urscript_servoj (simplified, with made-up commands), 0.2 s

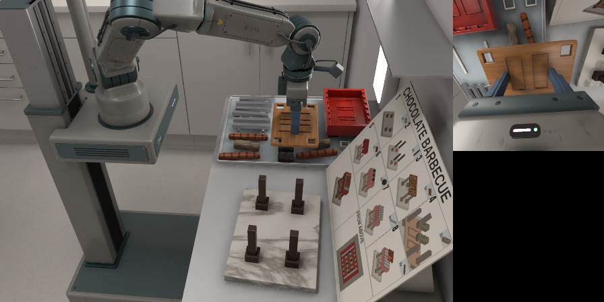R joints -120 -47 -110 99 -47 68 25, 555 -123 995, 0 0 -100, -3 -100 0, 80. Torso joints 523. Base. Camera 521 -1031 1637, -12 76 -63, 99 12 -5
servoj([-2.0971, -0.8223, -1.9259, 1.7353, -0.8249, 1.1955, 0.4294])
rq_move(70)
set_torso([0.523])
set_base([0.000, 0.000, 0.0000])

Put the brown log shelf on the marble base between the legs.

servoj([-2.0124, -0.8264, -1.9140, 1.6883, -0.8177, 1.2361, 0.3355])
rq_move(83)
set_base([0.000, 0.000, 0.0001])
